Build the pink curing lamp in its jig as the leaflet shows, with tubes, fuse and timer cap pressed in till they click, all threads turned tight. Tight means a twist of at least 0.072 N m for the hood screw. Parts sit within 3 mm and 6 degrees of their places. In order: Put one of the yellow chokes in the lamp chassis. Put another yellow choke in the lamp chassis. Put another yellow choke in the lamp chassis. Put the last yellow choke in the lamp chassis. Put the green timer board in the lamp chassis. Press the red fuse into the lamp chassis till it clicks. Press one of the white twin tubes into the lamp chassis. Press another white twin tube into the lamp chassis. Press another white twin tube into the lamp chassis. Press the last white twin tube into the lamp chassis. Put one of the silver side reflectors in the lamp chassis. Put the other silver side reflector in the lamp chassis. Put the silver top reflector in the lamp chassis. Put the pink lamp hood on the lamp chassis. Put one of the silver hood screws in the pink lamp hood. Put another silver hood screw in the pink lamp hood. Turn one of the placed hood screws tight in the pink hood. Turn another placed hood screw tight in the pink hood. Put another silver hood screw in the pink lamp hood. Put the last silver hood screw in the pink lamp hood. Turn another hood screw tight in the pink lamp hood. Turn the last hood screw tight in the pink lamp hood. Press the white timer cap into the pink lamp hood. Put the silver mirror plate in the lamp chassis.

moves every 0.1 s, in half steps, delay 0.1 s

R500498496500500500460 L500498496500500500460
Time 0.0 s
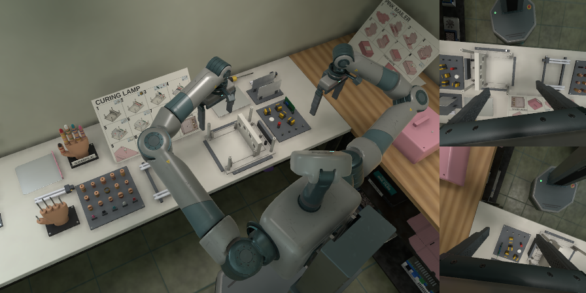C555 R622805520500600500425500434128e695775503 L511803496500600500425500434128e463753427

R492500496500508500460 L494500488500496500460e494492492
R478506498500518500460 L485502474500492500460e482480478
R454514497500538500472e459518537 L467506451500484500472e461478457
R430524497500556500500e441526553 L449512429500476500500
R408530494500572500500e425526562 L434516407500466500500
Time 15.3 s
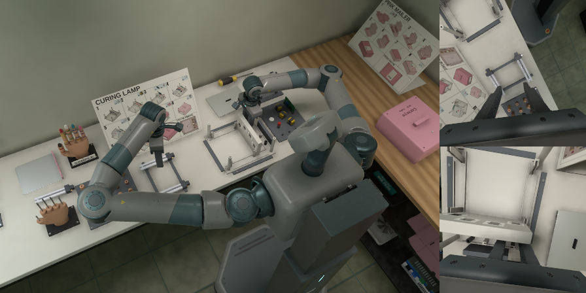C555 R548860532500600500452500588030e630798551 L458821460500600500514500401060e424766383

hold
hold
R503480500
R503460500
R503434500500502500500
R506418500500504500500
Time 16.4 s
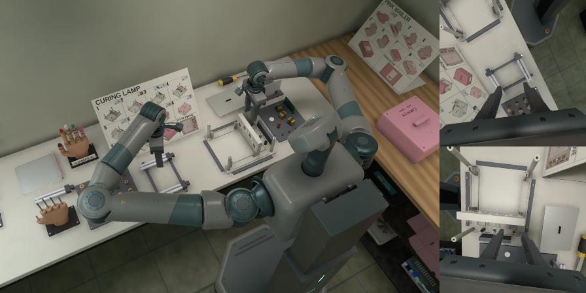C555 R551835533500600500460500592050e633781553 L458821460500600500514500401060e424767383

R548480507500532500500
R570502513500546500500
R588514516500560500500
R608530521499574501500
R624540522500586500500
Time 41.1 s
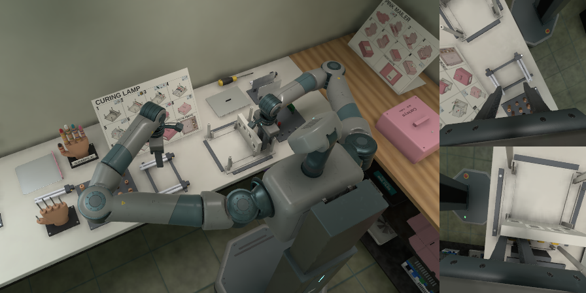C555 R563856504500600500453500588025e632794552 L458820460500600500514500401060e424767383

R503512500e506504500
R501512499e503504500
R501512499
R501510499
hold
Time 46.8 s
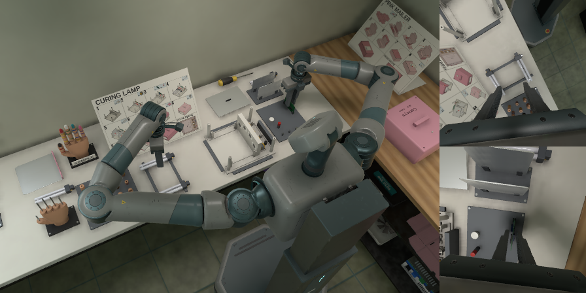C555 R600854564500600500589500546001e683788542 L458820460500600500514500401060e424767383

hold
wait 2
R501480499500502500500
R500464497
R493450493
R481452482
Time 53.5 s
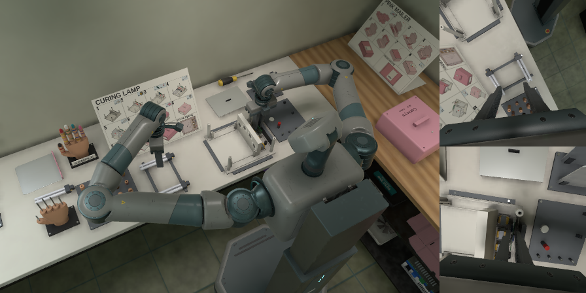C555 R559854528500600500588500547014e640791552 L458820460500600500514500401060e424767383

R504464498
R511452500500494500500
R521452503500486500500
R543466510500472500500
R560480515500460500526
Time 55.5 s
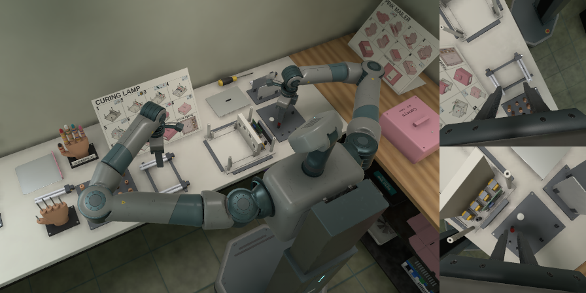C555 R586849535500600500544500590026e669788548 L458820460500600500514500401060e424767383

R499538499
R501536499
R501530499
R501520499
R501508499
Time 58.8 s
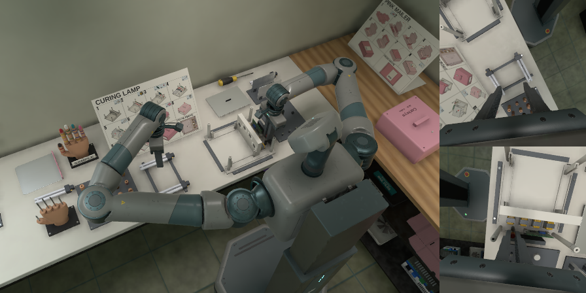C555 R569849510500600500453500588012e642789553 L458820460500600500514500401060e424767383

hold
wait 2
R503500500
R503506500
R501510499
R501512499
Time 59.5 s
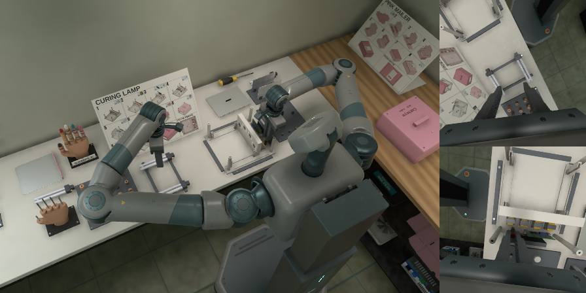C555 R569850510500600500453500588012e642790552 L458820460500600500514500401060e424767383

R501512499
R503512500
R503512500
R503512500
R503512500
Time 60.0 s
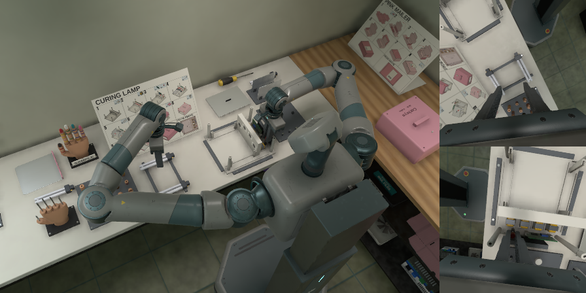C555 R569853510500600499453500588012e643792552 L458820460500600500514500401060e424767383

R503514500
R503498500
R503492500
hold
hold
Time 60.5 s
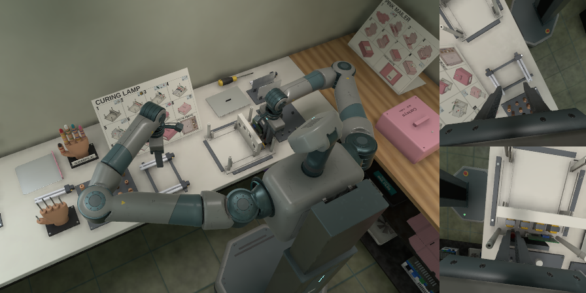C555 R569854510500600499453501588012e643793552 L458821460500600500514500401060e424767383

hold
hold
R504502498
R504508498
R504514498
R504520498
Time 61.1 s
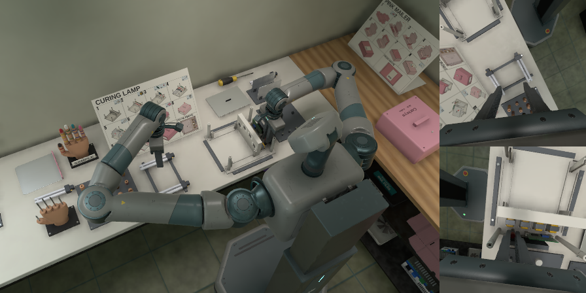C555 R569854510499600500453500588012e643793552 L458820460500600500514500401060e424767383

R504520498
R504522498
R504524498
R504526498
hold
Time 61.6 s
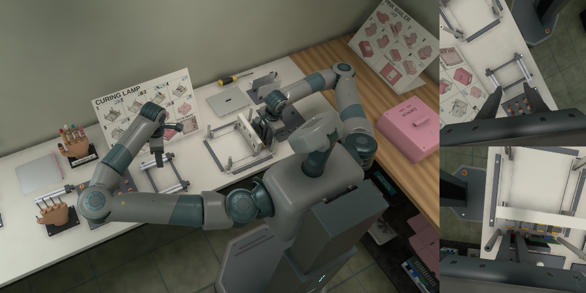C555 R569856510499600500453500588012e643795552 L458820460500600500514500401060e424767383

hold
R504520498500500500500
hold
hold
hold
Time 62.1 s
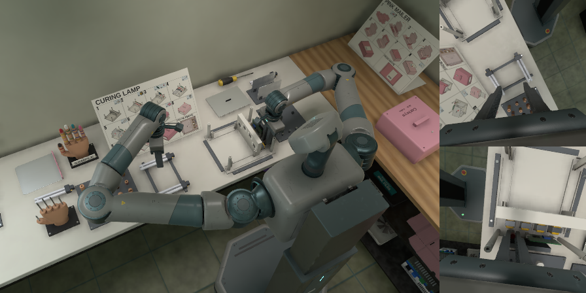C555 R569857510499600500453499588012e643795552 L458821460500600500514500401060e424767383

R504508498
R504498498499500499512
R504496498
hold
hold
hold
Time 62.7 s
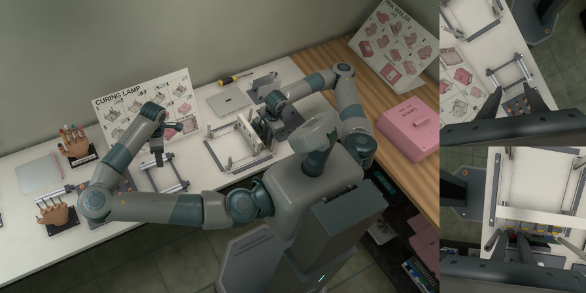C555 R569856510500600500453500588024e643795552 L458820460500600500514500401060e424767383

R501498499
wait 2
R501480499
R503460500
R503434503
R503416506
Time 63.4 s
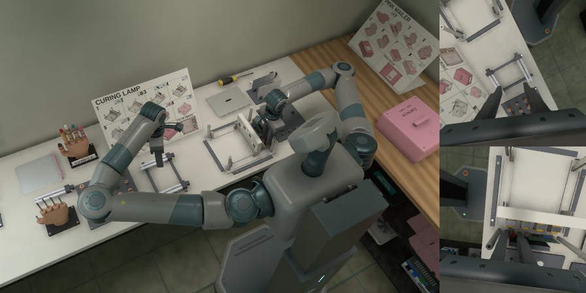C555 R569853510500600500453500588024e642791552 L458820460500600500514500401060e424767383

R503404511
R505404515500500500538e503432503
R505424518
R507448522
R507472537
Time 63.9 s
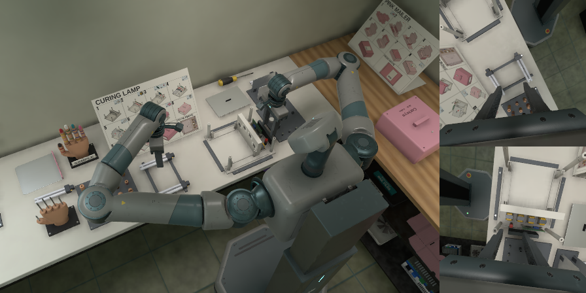C555 R569833514500600500453500588062e644779553 L458820460500600500514500401060e424767383

R511488556
R515500584501502499500
R518504607
R521504628
R523504641e546502491
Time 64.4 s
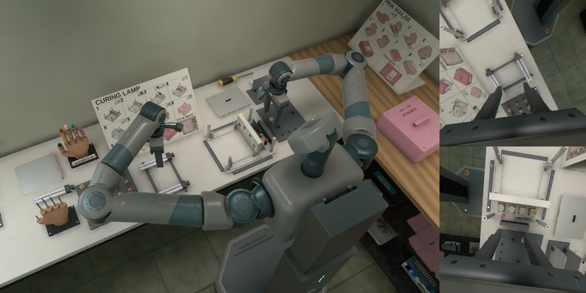C555 R572833532500600500453500588062e653780552 L458820460500600500514500401060e424767383

R523502646503502500500
R523504649
R523504649
R523504649504500498500
R523504649
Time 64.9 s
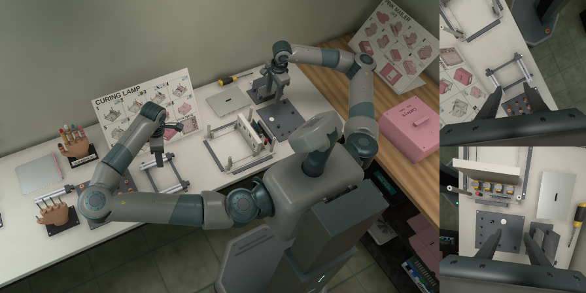C555 R576833561501600500454501589062e659780551 L458820460500600500514500401060e424767383

R521504648504502498500
R520502649
R520502649
R520504646504500498500
R521508639
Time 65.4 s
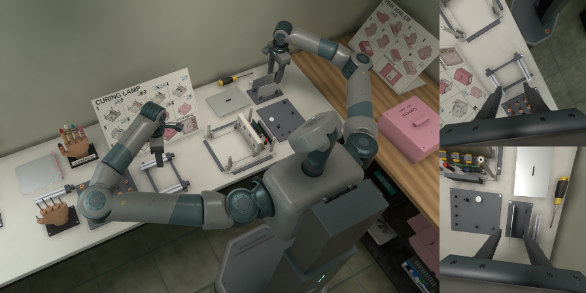C555 R581835596502600500455501589062e652779552 L458820460500600500514500401060e424767383

R516520621504500498500
R514538597
R508560568
R506576544
R504574525
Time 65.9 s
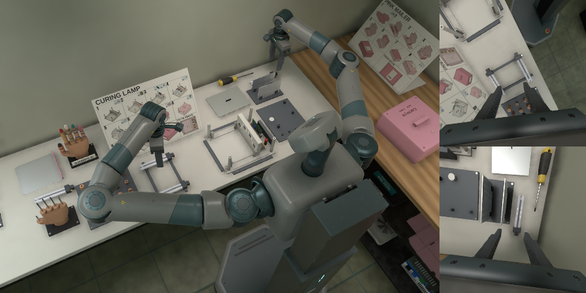C555 R584844616502600500455501589062e640782553 L458820460500600500514500401060e424767383

R501558514
R500532506
hold
hold
hold
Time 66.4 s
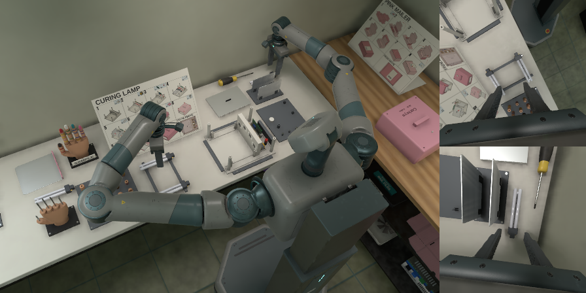C555 R584852619502600501455500589062e638786553 L458820460500600500514500401060e424767383

hold
hold
R500500497
hold
R500498497
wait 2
R501514499500498500482
R501532499
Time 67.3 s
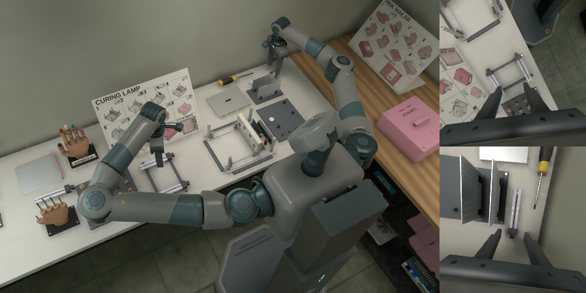C555 R583852618502600502455499589046e638786553 L458820460500600500514500401060e424767383

R501544499500496500500
R501542499
R501536499
R501530499
R503522497
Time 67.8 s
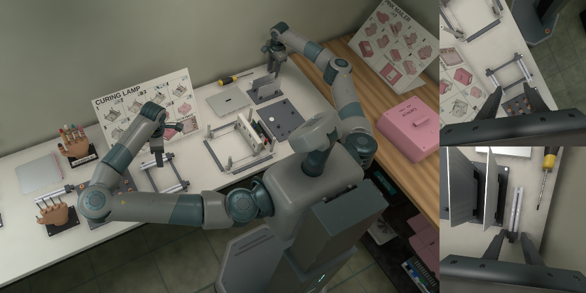C555 R583861619503600502453500588044e638790553 L458820460500600500514500401060e424767383

hold
hold
hold
R501496499500500500460
R501496499500500500460
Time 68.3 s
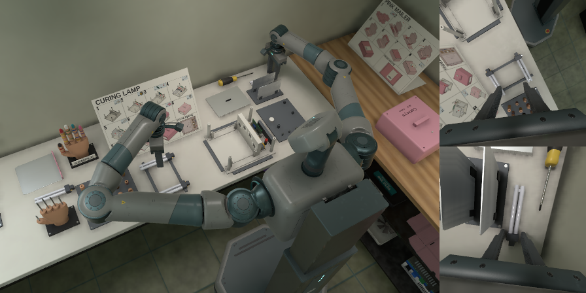C555 R583863618502600502453500588040e638791553 L458820460500600500514500401060e424767383

R500498497500500500469
hold
R501498499
hold
hold
hold
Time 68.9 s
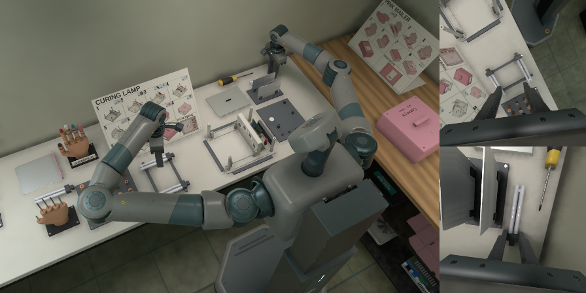C555 R583863619503600502453500588031e637791553 L458820460500600500514500401060e424767383

R501480499
R500458497
R500434494
R498420490
R491406478
R483400465
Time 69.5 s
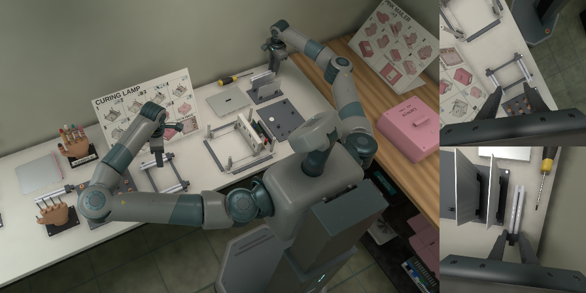C555 R583850617502600502453499588031e639785553 L458820460500600500514500401060e424767383

R479404458
R478418456
R478442456
R477464451
R466480436
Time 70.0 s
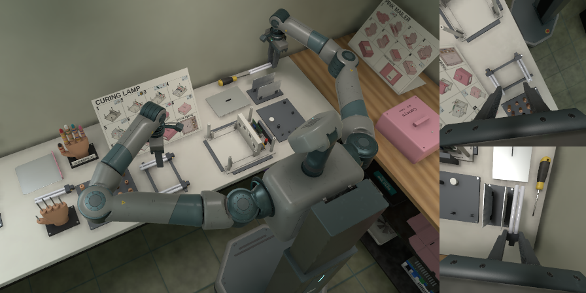C555 R578834609503600502453499588031e641778553 L458820460500600500514500401060e424767383

R454486414
R439490392499500501500
R431492377
R428494368e480504501
R427494367496500502500e469500501
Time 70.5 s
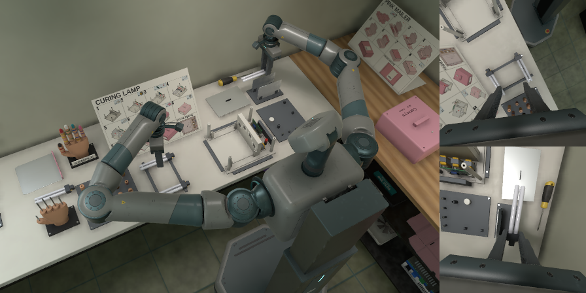C555 R565832586502600503453499588031e641778553 L458820460500600500514500401060e424767383

R427494367
R427494367
R425496366
R427494367497500503500
R427494367
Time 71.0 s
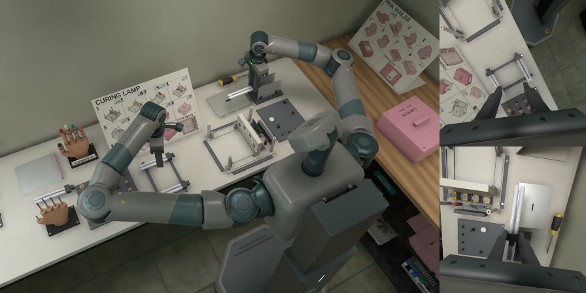C555 R548831558502600501453500588031e631778553 L458821460500600500514500401060e424766383

R428494368e428482493
R431496371e422470490
R436496381e422470488
R446498399e430484487
R459502421
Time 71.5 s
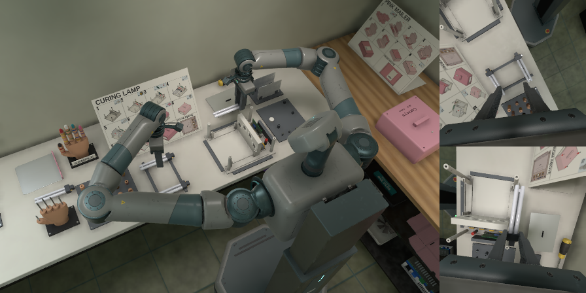C555 R535830533501600501453500588031e615773551 L458820460500600500514500401060e424767383

R472508444
R482520464499500501500
R489544476
R492568482
R497580486
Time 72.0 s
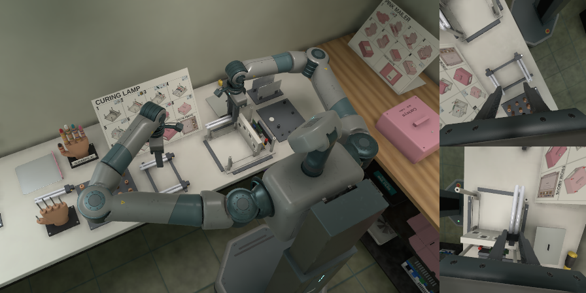C555 R529836523501600500453500588031e609777550 L458820460500600500514500401060e424767383

R501578490500498503500
R511562497
R519544504
R517522505
R510510504
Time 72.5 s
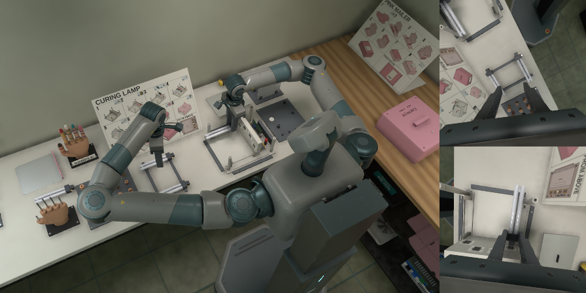C555 R530850522500600500453500588031e611785550 L458820460500600500514500401060e424767383

hold
hold
hold
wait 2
R504496501
hold
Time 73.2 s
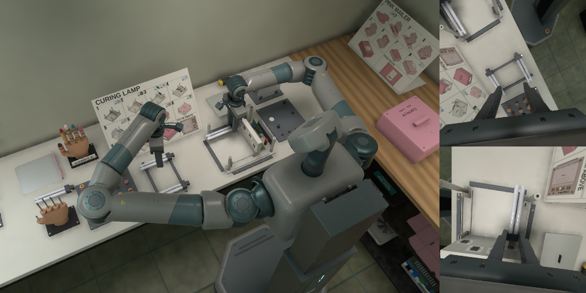C555 R530851523500600500453500588031e611786550 L458820460500600500514500401060e424767383

hold
hold
R504498498
R507498501
R511500502
R514500505
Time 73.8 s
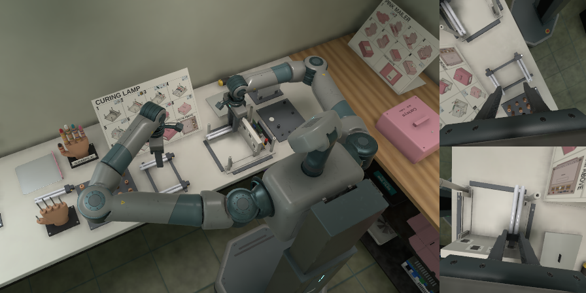C555 R531850523500600500453500588031e612786550 L458820460500600500514500401060e424767383

R514500505
R513498507
R513498507
R514498505
R516498506
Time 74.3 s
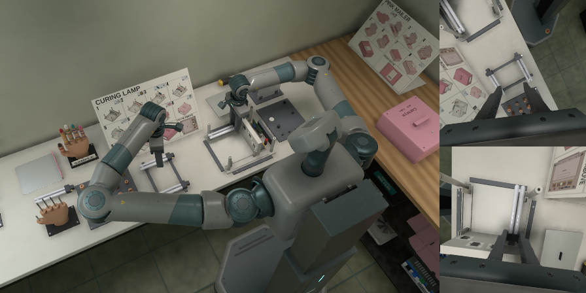C555 R533851524500600500453500588031e615786551 L458820460500600500514500401060e424767383

R514498505
R513498504
R510498504
hold
hold
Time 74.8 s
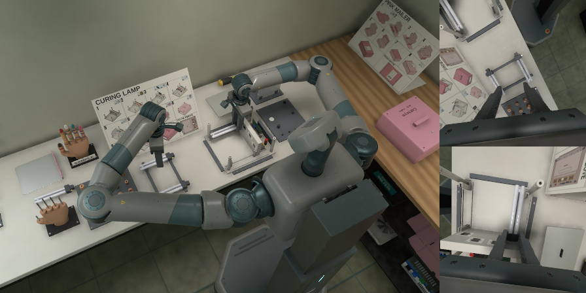C555 R535851525499600500453500588031e617786551 L458820460500600500514500401060e424767383

hold
R510498504
R514498505
R520500508
R523500510
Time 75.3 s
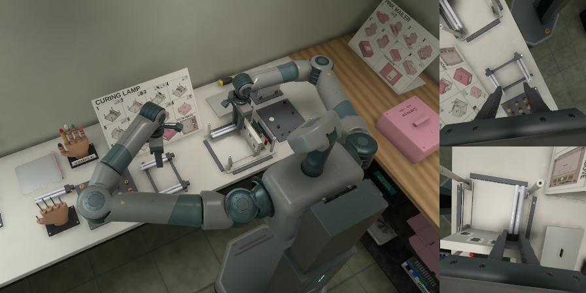C555 R536851525498600500452499588031e618786552 L457821460500600500514500401060e424767383

hold
hold
hold
hold
hold
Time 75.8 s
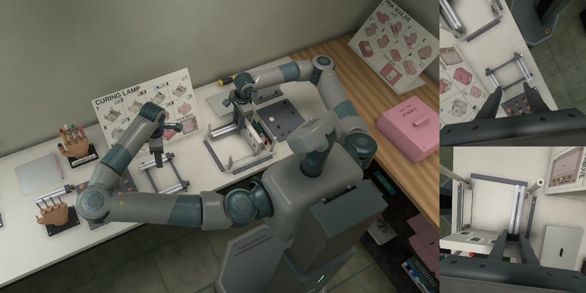C555 R536850526497600499453499588031e620786552 L457821460500600500514500401060e424766383

hold
R510502504
R504502501503500494510
R503502500503500494506
hold
hold
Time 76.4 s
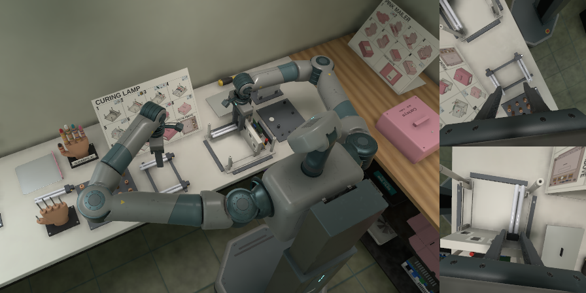C555 R536851526500600500453500588037e618786551 L458820460500600500514500401060e424766384

hold
hold
hold
R503480500 L503512511500496500503
R503460500 L505528527500490500500
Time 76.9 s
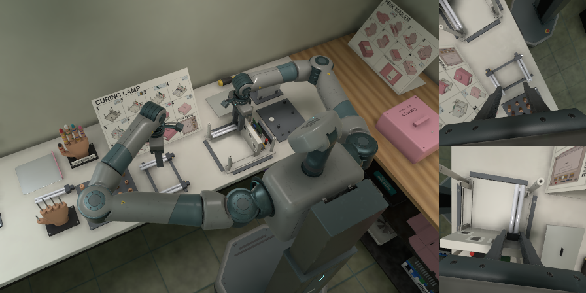C555 R536850526500600500453500588037e617786551 L458821460500600500514500401063e424767384

R506434500 L508552548500482500500
R513424501500502500500 L508570565500474500500
R528424505500504500500 L510588580500468500500
R549430512500508500523 L509596590501466501500
R584444521500514500500 L511594589501466501500
